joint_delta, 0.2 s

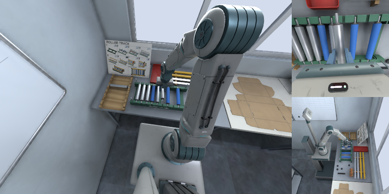R joints -4 24 11 125 -8 31 18, 448 93 115, 0 0 -100, 6 -100 0, 27. Torso joints 555. Base. Camera -9 159 732, 52 7 -85, 14 -99 0

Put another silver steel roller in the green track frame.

R501537479512493449518473 B500500500
